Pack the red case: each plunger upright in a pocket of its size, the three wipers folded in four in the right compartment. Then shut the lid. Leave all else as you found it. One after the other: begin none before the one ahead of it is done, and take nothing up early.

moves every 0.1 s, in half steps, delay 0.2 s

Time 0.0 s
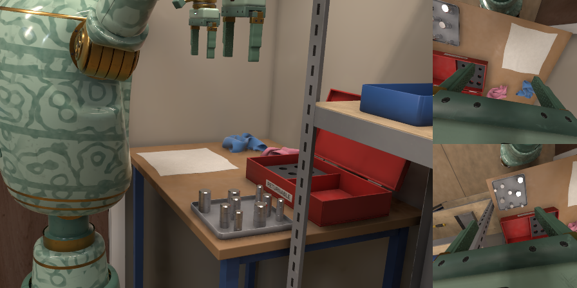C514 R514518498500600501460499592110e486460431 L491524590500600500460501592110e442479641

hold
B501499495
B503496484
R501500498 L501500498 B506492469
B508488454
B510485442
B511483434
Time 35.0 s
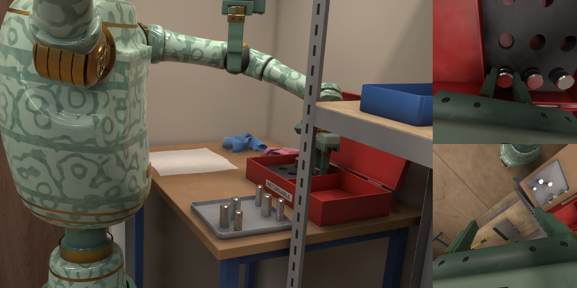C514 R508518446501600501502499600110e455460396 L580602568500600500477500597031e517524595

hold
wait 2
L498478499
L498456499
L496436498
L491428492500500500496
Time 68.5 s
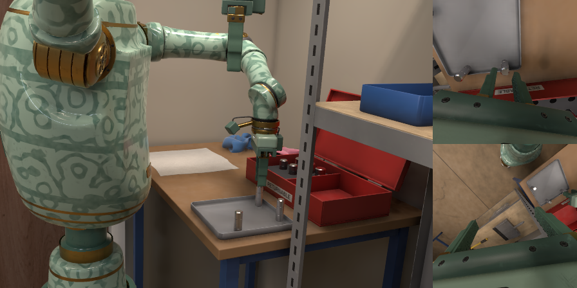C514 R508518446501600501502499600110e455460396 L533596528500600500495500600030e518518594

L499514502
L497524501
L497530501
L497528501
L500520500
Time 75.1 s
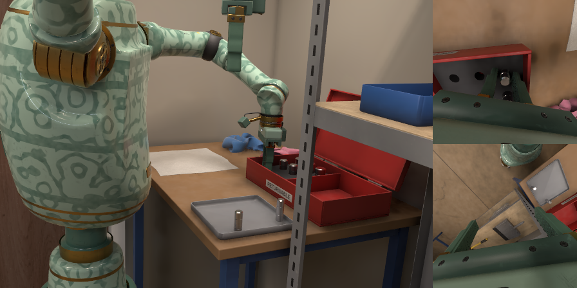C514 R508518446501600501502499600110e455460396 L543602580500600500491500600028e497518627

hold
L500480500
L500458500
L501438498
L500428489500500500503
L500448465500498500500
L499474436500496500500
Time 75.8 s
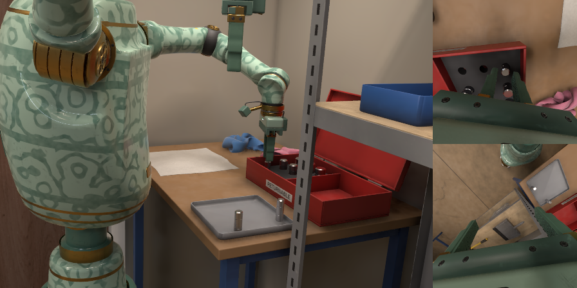C514 R508518446501600501502499600110e455460396 L543592579500600500491500600028e496514628

L500490418500494500500
L499496410500494500500
L499500410500494500500
L498500412498494499500
L499500410498494499500
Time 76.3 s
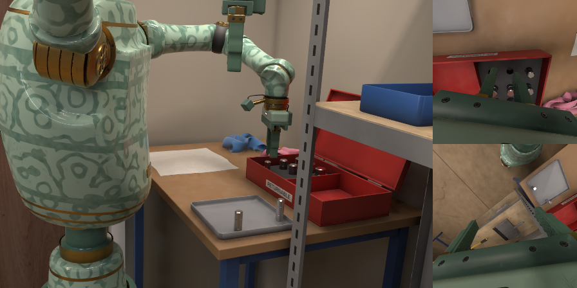C514 R508518446501600501502499600110e455459396 L543587560500600500487500599031e504511619

L499500410500494500500
L499500410500494500500
L499500410498494499500
L499498410498494499500
L499498410498494499500
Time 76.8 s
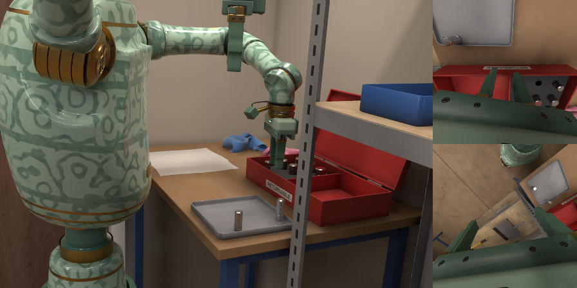C514 R508518446501600501502499600110e455459396 L543587536500600501481499598031e515513601

L498498412498494499500
L497502414498494499500
L497514425
L499526441501496498500
L501536468
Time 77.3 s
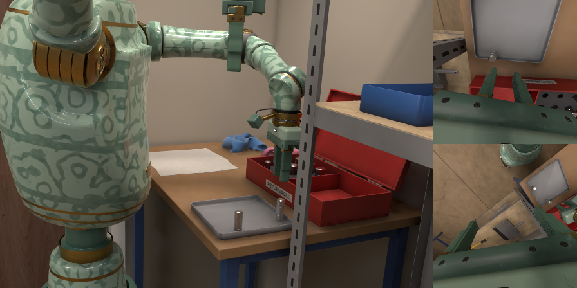C514 R508518446501600501502499600110e455459396 L543588512500600500475500597031e521515580

L499538491
L499524502
L499508502
hold
hold
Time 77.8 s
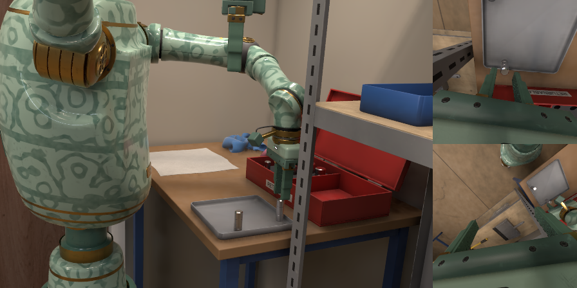C514 R508518446501600501502499600110e455460396 L543595506500600500473500596031e521521571

L500506500
L497516501
L497526501
L500530500
L500526500
L498520499
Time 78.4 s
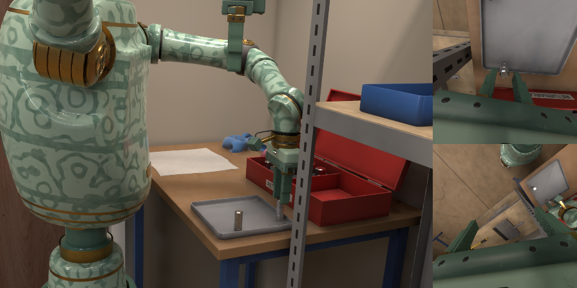C514 R508518446501600501502499600110e455460396 L543599506500600500474500596031e521523571

hold
hold
hold
hold
L499500502500500500469
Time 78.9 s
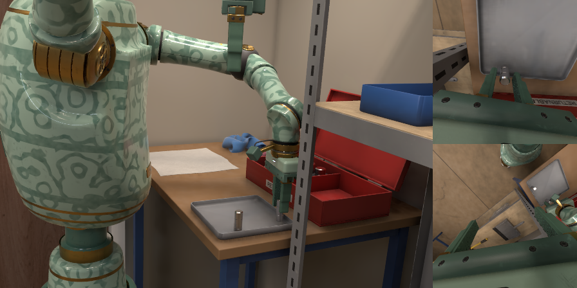C514 R508518446501600501502499600110e455460396 L543603506500600500474500596031e521526570

hold
hold
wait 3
L500480500
L500460500
L500434500
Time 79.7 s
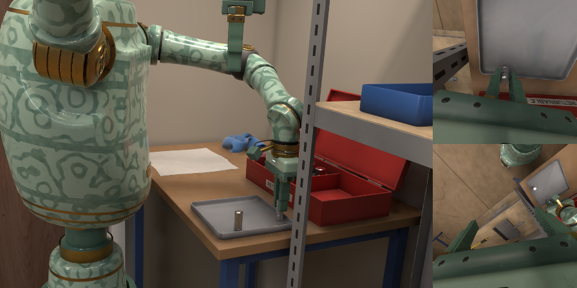C514 R508518446501600501502499600110e455460396 L543603506500600500474500596017e521526570

L499420502
L500422511
L503434523500502500500
L506462548499504502500e495482552
L506484572499504502500
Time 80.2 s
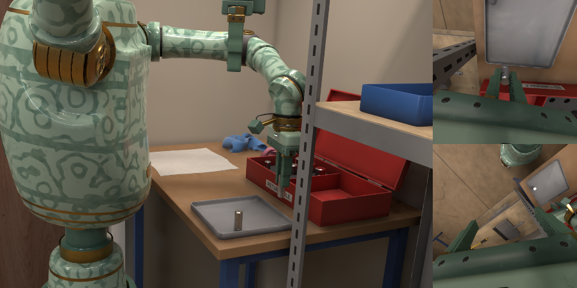C514 R508518446501600501502499600110e455460396 L543587507501600500474500596017e521515574

L507496586500504500500
L507498590500504500500
L506500587502504501500
L506500587502506501500
L507500590502506501500
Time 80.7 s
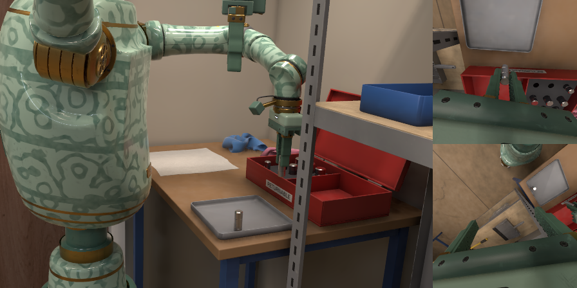C514 R508518446501600501502499600110e455460396 L545582526501600499477501597017e518511591

L507500590502504501500
L507500590500504500500
L506500587500506500500
L506502587
L506508578502504501500
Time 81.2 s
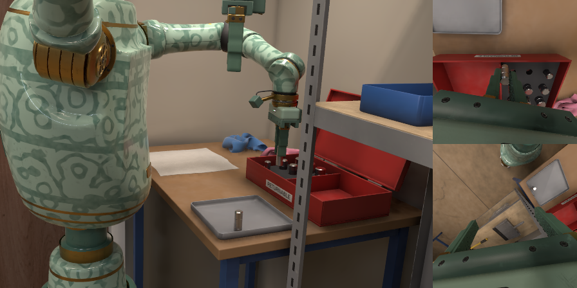C514 R508518446501600501502499600110e455460396 L547582550501600499482501598017e510510610

L506528559
L502548536500502500500
L500552515
L500542504
L500524500
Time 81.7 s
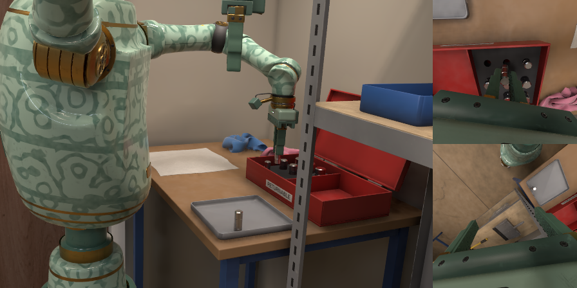C514 R508518446501600501502499600110e455460396 L548588568500600499486501599017e504512620

L498508499500500500500
hold
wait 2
L499500502
hold
hold
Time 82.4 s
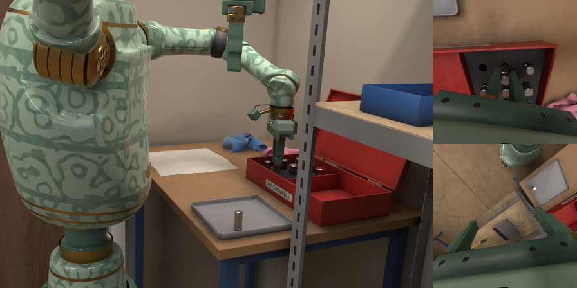C514 R508518446501600501502499600110e455460396 L548594568500600499486501599017e504515620

hold
L498500499
L498502499
L498506499
L500508500
L500510500
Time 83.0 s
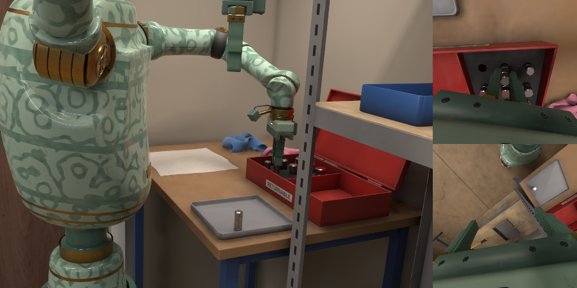C514 R508518446501600501502499600110e455460396 L548595568500600499486501599017e504515620

L500510500
L498510499
L498510499
L500510500
L500510500
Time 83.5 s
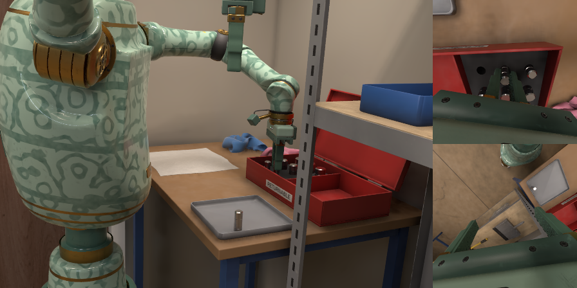C514 R508518446501600501502499600110e455460396 L548598568500600499486501599017e504517619

L500510500
L500510500
L498508499
L497506501
L497504501
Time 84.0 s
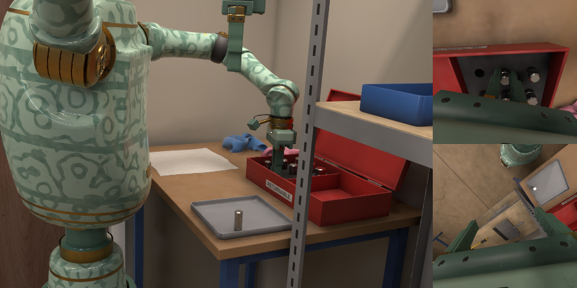C514 R508518446501600501502499600110e455460396 L548601568500600499486501599017e505519619

L500502500
hold
hold
hold
L500502500500500500511
hold
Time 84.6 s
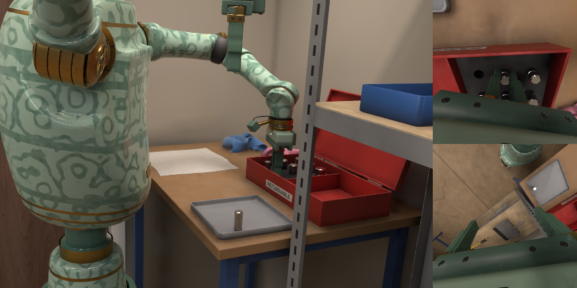C514 R508518446501600501502499600110e455460396 L548602568500600500486500599017e505519618

hold
L497498501
hold
hold
hold
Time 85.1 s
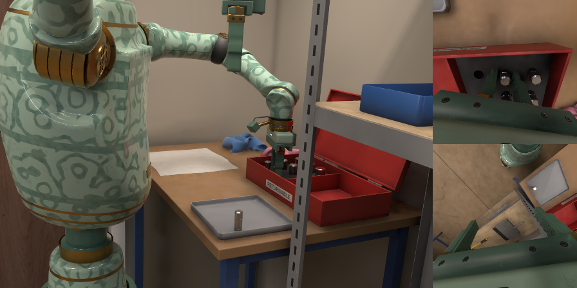C514 R508518446501600501502499600110e455460396 L548603568500600500486500599028e505520618

L500480500
L500458500
L500436496
L495428487500500500503
L484446461500504500500
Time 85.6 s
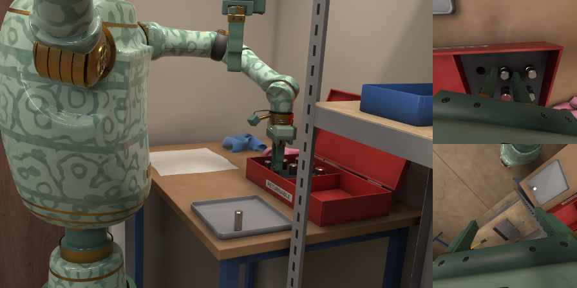C514 R508518446501600501502499600110e455460396 L548597568500600499486501599028e504517619

L475474435502506501500
L470492418502508501500
L468498412499508502500
L466500412497508501500
L467500414500508500500
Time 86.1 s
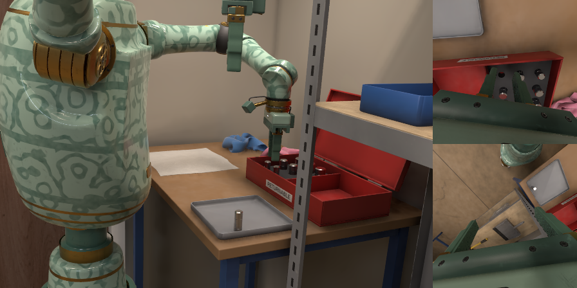C514 R508518446501600501502499600110e455460396 L543587553500600500491500600031e508511614

L466498412500508500500
L466498412498508499500
L466500412498508499500
L465500413500508500500
L466498412500508500500
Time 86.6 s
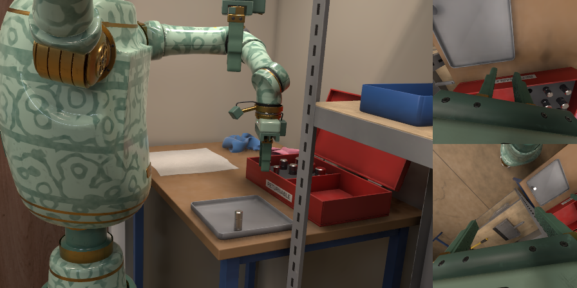C514 R508518446501600501502499600110e455460396 L534587530500600500498500600031e516512598

L468498412498508499500
L466498412497508501500
L465498413499508502500
L466500412500508500500e501514420
L467502414498508499500
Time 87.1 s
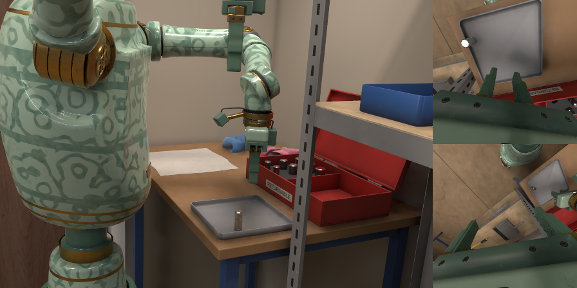C514 R508518446501600501502499600110e455460396 L525587506499600500505500600031e521514577

L470512427498508499500
L477526442
L488536467498504499500
L497538488
L500526500500500500500
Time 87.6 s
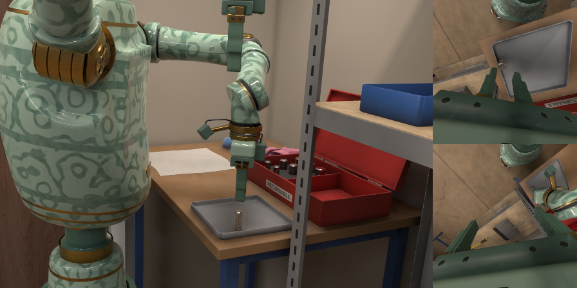C514 R508518446501600501502499600110e455459396 L517591486499600501511500599031e520518557

L499508502
hold
hold
L500506500
L499516502
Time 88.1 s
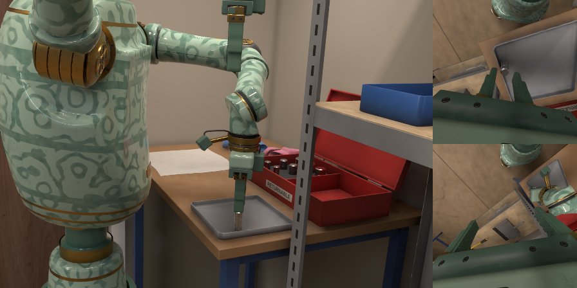C514 R508518446501600501502499600110e455459396 L517596486499600501512500599031e519521555

L499524502
L499530502
L498526499
L498518499
L499510502
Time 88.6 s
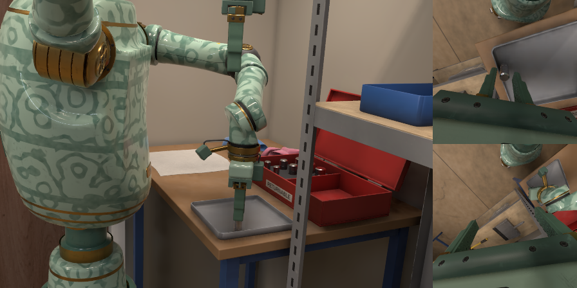C514 R508518446501600501502499600110e455460396 L517602486499600501512500599031e519525554

hold
hold
hold
L500498500500500500469
hold
hold
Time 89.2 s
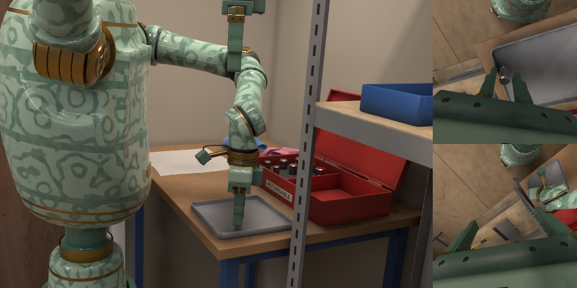C514 R508518446501600501502499600110e455459396 L517603486499600500512500599031e519526554

hold
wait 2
L498482499
L498460499
L500436500
L501422503
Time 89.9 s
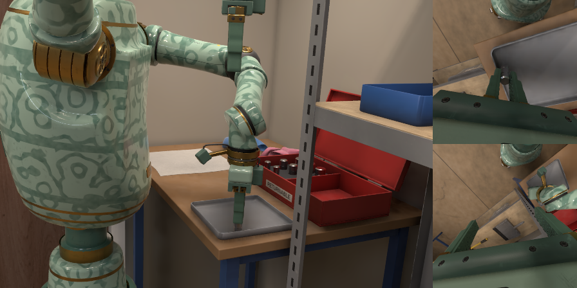C514 R508518446501600501502499600110e455460396 L517602486499600500512500599017e519525554

L503422508e505458515
L510432517500498500500
L521460542500496500500
L532482563500492500500
L536496574500492500500
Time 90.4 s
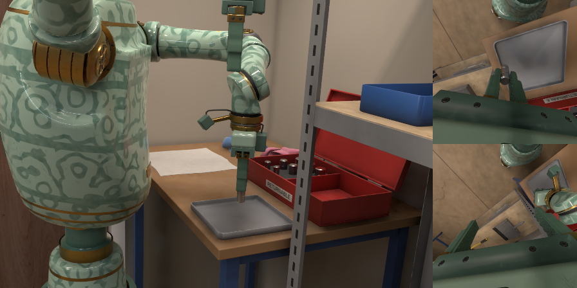C514 R508518446501600501502499600110e455459396 L518584488500600500511500599017e520514558

L539498577500492500500
L541500578502492501500
L539500577502492501500
L537500577501492498500
L538500579501490498500
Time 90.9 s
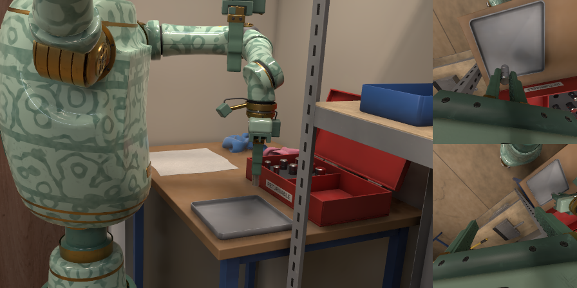C514 R508518446501600501502499600110e455460396 L528581507500600500504500600017e521511577

L539500577500492500500
L539500577500492500500
L539500577502492501500
L539500577502492501500
L539500577501490498500
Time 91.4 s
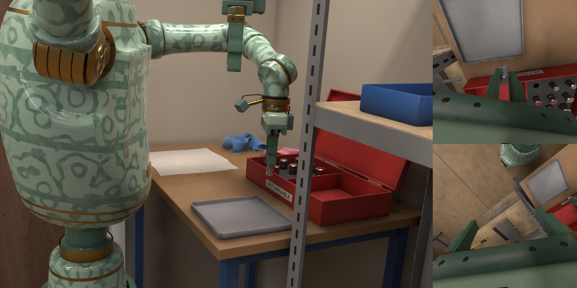C514 R508518446501600501502499600110e455459396 L539582528500600499497501600017e517510595

L537500577501490498500e477504549
L537500577501492498500e481508540
L536508569500494500500
L526528552500494500500
L514548530
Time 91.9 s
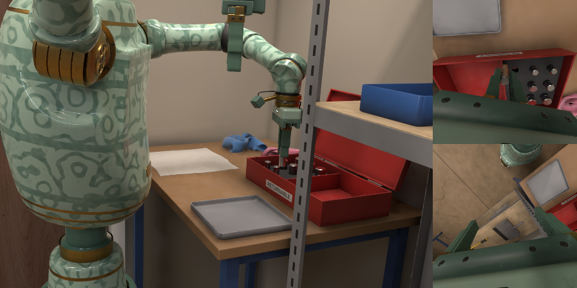C514 R508518446501600501502499600110e455459396 L549582549501600499489501599017e511510608

L505552513
L501542503
L498524499
hold
hold
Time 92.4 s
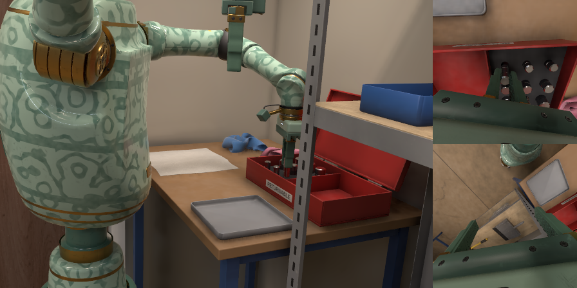C514 R508518446501600501502499600110e455459396 L553593557500600500486500599017e510516610

hold
hold
L500500500
L501502503
hold
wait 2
